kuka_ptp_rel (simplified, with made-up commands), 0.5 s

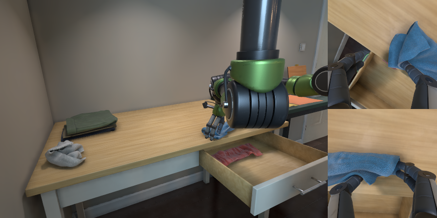R joints 5 4 88 39 -96 72, 505 -186 842, 14 0 -99, 22 -97 3, 60, tips 0 -39 145, 12 38 146, -12 38 147. L joints -29 -8 103 10 -65 143, 421 47 853, 7 22 -97, 49 -86 -16, 84, tips 0 51 146, 12 -50 147, -12 -50 147. Torso joints 721. Base. Camera -201 533 1184, 90 -36 -26, -38 -92 -5

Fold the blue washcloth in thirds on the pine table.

R: PTP_REL {A1 -0.02, A2 0.00, A3 -0.05, A4 0.00, A5 0.04, A6 -0.01}
R: GRIP(59.5)
R: SET_index({index_x 0.0, index_y -0.3, index_z 1.1})
L: PTP_REL {A1 2.79, A2 -0.61, A3 0.99, A4 1.49, A5 -0.86, A6 -2.93}
L: GRIP(81.3)
L: SET_thumb({thumb_x 0.0, thumb_y -1.0, thumb_z 0.5})
